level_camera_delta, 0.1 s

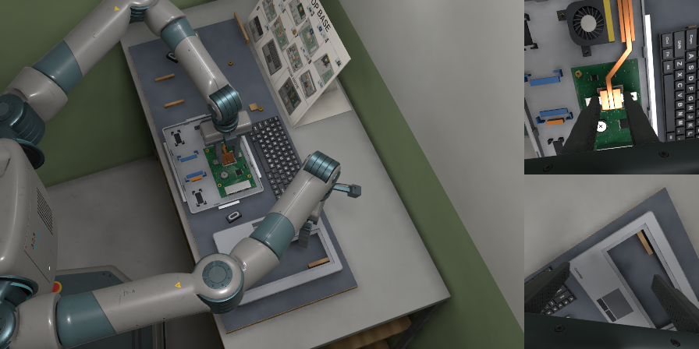R 144 1540 703, 0 100 0, -35 0 -94, 128. L -78 1621 937, 0 100 0, 94 0 34, 36. Base. Camera 2510, 1 88 48, 100 -1 0

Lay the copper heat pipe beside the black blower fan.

R500500500 L500473524500491500500 B500500500
